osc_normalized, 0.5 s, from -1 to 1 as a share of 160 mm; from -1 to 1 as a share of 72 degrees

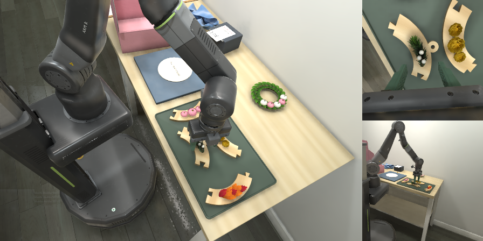R 265 -399 63, 0 0 -100, 89 -45 0, 62. Base. Camera -19 -568 665, 40 39 -83, 77 -64 6

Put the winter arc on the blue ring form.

[-0.006, 0.008, -0.052, 0.000, 0.000, 0.000, -0.13, 0.000, 0.000, 0.000]
